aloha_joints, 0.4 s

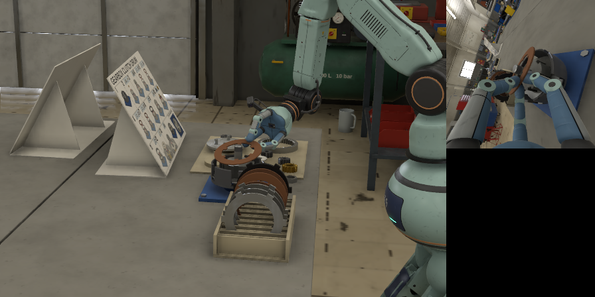R joints 39 36 129 90 79 9, 415 -53 114, 62 73 -28, -18 -21 -96, 7, tips 0 -9 144, 12 4 147, -12 5 146. Torso joints 271. Base. Camera 548 1740 644, -3 -96 -29, -100 3 1
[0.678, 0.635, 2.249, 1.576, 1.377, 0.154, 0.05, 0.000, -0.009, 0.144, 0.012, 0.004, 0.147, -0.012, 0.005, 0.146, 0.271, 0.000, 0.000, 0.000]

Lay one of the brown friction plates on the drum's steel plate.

[0.673, 0.693, 2.237, 1.595, 1.378, 0.117, 0.00, 0.000, 0.004, 0.136, 0.010, -0.006, 0.143, -0.010, -0.004, 0.144, 0.271, 0.000, 0.000, 0.000]
